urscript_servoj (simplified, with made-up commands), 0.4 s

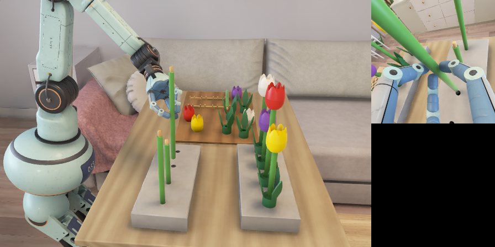R joints 3 -4 132 -95 50 -80, 413 -211 232, 45 -78 -43, -64 5 -76, 15, tips 0 -15 146, 16 10 147, -12 6 146. Torso joints 240. Base. Camera 533 -1145 665, -8 89 -45, 100 8 -1
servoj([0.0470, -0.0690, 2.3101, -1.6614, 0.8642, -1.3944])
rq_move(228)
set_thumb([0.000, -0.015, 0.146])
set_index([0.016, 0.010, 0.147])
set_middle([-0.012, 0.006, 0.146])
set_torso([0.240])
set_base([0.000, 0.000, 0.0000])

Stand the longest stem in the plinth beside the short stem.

servoj([0.0469, -0.0202, 2.3371, -1.7169, 0.8658, -1.2863])
rq_move(255)
set_thumb([0.000, -0.013, 0.145])
set_index([0.010, 0.006, 0.144])
set_middle([-0.010, 0.008, 0.145])
